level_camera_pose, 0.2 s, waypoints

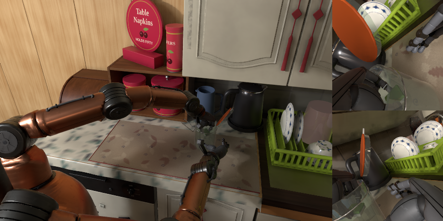R 189 656 823, -20 25 95, 98 0 20, 81, tips 13 -10 103, 18 89 104, 3 90 105, -11 90 102. L 174 654 906, -5 99 14, -91 2 -42, 12, tips 13 -22 104, 13 -55 105, 6 -38 53, -8 -35 47. Camera 741, -1 52 86, 100 1 0
R547664456480525595598500520081t500500500i500500500m500500500r500500500 L543664476495599514409502458012t500500500i500500500m500500500r500500500

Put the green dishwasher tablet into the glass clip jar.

L543669476495599513409501458000t501487496i502512496m500500501
